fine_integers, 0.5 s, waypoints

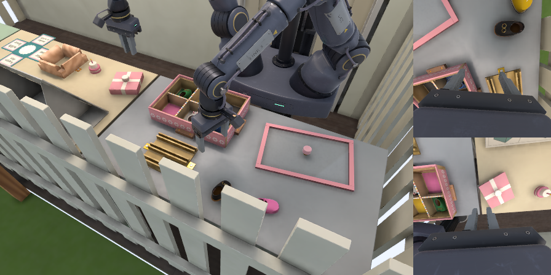R 309 -481 181, 0 0 -100, 0 -100 0, 20. L 487 -55 96, 0 0 -100, 93 -37 0, 80. Base. Camera 937 190 732, -55 -32 -77, -47 88 -4
30942,-48148,18139,-31387,-16,-59,2002,48740,-5491,9631,26008,17580,-40,7962,0,0,0

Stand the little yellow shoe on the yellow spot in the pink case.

30943,-48141,18141,-31395,-15,-54,2002,59703,6529,8708,19466,24699,41,7962,1,-3,0
